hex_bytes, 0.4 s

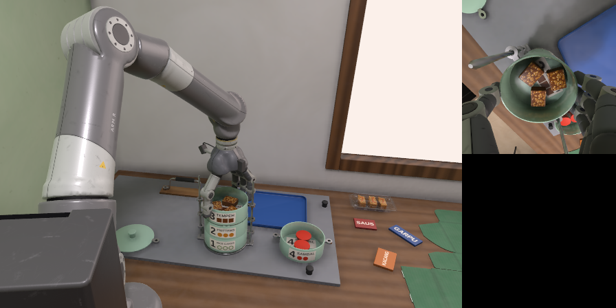R -5 612 906, 0 100 0, 69 0 72, 126, tips 0 -76 176, 30 67 178, 0 73 178, -30 66 178. Base. Camera 777, 1 45 89, 100 -1 0

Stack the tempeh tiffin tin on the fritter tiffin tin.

7FA8018388008008002118006E67E280088F7F58008F37EB8008A27F4800800800
